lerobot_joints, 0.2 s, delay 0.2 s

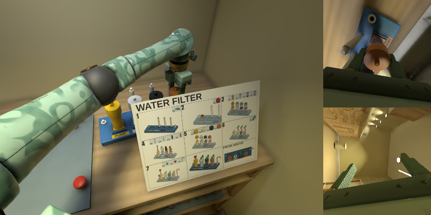R joints 6 22 -120 35 -64 108 -149, -191 -203 744, -79 54 29, 0 -47 88, 110. L joints 81 8 -64 44 103 -118 -149, 617 134 1006, 0 0 -100, -64 -77 0, 55. Torso joints 384. Base. Camera 127 27 1424, 67 23 -71, 33 -94 0
{"right_j1.pos": 5.5, "right_j2.pos": 21.8, "right_j3.pos": -119.7, "right_j4.pos": 34.5, "right_j5.pos": -63.8, "right_j6.pos": 107.9, "right_j7.pos": -149.2, "right_grip.pos": 100, "left_j1.pos": 80.7, "left_j2.pos": 8.3, "left_j3.pos": -64.3, "left_j4.pos": 44.0, "left_j5.pos": 102.7, "left_j6.pos": -117.5, "left_j7.pos": -149.3, "left_grip.pos": 50, "t1.pos": 384.4, "forward.pos": 0.0, "left.pos": 0.0, "turn_left.pos": 0.0}

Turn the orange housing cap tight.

{"right_j1.pos": 5.5, "right_j2.pos": 21.8, "right_j3.pos": -119.7, "right_j4.pos": 34.6, "right_j5.pos": -63.8, "right_j6.pos": 107.9, "right_j7.pos": -149.1, "right_grip.pos": 100, "left_j1.pos": 80.6, "left_j2.pos": 8.3, "left_j3.pos": -64.3, "left_j4.pos": 43.9, "left_j5.pos": 102.5, "left_j6.pos": -117.3, "left_j7.pos": -150.0, "left_grip.pos": 63, "t1.pos": 384.4, "forward.pos": 0.0, "left.pos": 0.0, "turn_left.pos": 0.0}
